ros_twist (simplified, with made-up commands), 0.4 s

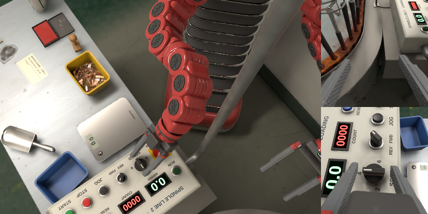R 685 -217 265, 50 -43 -75, -71 -70 -7, 54. L 684 142 327, 57 -61 -56, -68 -73 10, 80. Camera 830 -138 1169, -33 -5 -94, -17 99 0

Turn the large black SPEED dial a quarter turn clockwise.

right_twist: {linear: {x: -0.024, y: 0.016, z: 0.052}, angular: {x: -0.02, y: -0.02, z: 0.10}}
right_gripper: {position: 0.054}
left_twist: {linear: {x: 0.001, y: 0.000, z: -0.001}, angular: {x: 0.00, y: 0.00, z: 0.00}}
left_gripper: {position: 0.080}
